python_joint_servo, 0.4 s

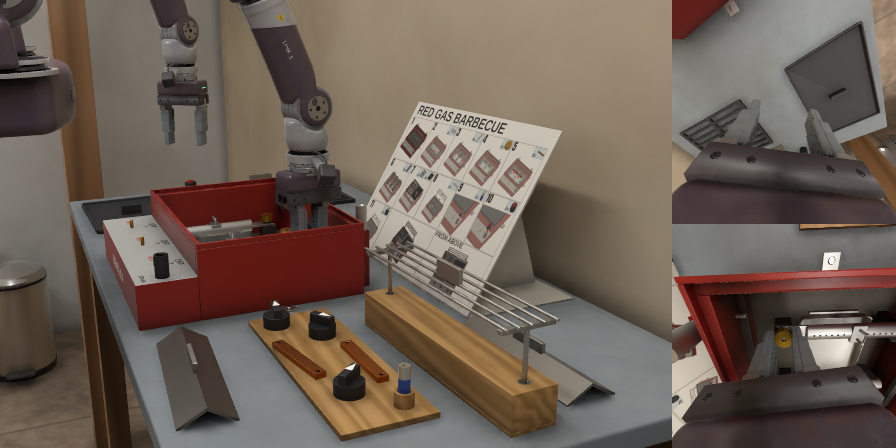R joints -9 57 32 67 0 24 -89, 488 -117 71, 0 0 -100, -99 -15 0, 24. L joints 30 35 32 90 0 24 21, 399 381 178, -1 -1 -100, -77 64 0, 64. Torso joints 852. Base. Camera 67 -1245 439, 37 89 -27, 92 -39 -2
right.servo_j([-0.166, 0.996, 0.564, 1.169, -0.008, 0.414, -1.547])
right.gripper.move(0.024)
left.servo_j([0.517, 0.604, 0.562, 1.565, 0.004, 0.418, 0.361])
left.gripper.move(0.064)
torso.move(0.852)
base.move(0.000, 0.000, 0.000)

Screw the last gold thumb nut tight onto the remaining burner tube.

right.servo_j([-0.164, 0.992, 0.570, 1.168, -0.005, 0.410, -0.644])
right.gripper.move(0.021)
